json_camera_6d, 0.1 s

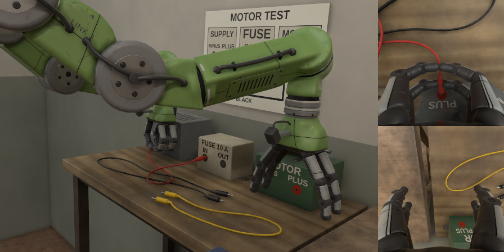R 190 127 671, -4 98 20, -67 -18 72, 126, tips 18 -74 147, 18 74 147, -18 74 147, -18 -74 147. L -92 76 1112, -9 98 17, -57 -19 80, 0, tips 19 3 130, 18 -11 130, -18 -11 129, -18 10 129. Base. Camera 336, 4 -98 -21
{"right": {"position": [0.190, 0.127, 0.671], "rotation": [-0.744, 0.108, -0.660, -0.667, -0.178, 0.723], "gripper": 0.126, "thumb": [0.018, -0.074, 0.147], "index": [0.018, 0.074, 0.147], "middle": [-0.018, 0.074, 0.147], "ring": [-0.018, -0.074, 0.147]}, "left": {"position": [-0.092, 0.076, 1.112], "rotation": [-0.816, 0.026, -0.577, -0.571, -0.189, 0.799], "gripper": 0.000, "thumb": [0.019, 0.003, 0.130], "index": [0.018, -0.011, 0.130], "middle": [-0.018, -0.011, 0.129], "ring": [-0.018, 0.010, 0.129]}, "base": [0.000, 0.000, 0.000]}

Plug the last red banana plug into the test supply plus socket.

{"right": {"position": [0.190, 0.127, 0.671], "rotation": [-0.744, 0.107, -0.660, -0.667, -0.178, 0.723], "gripper": 0.126, "thumb": [0.018, -0.074, 0.147], "index": [0.018, 0.074, 0.147], "middle": [-0.018, 0.074, 0.147], "ring": [-0.018, -0.074, 0.147]}, "left": {"position": [-0.085, 0.073, 1.116], "rotation": [-0.796, 0.040, -0.604, -0.599, -0.189, 0.778], "gripper": 0.000, "thumb": [0.018, -0.011, 0.115], "index": [0.018, 0.004, 0.122], "middle": [-0.018, 0.014, 0.111], "ring": [-0.018, -0.014, 0.110]}, "base": [0.000, 0.000, 0.000]}
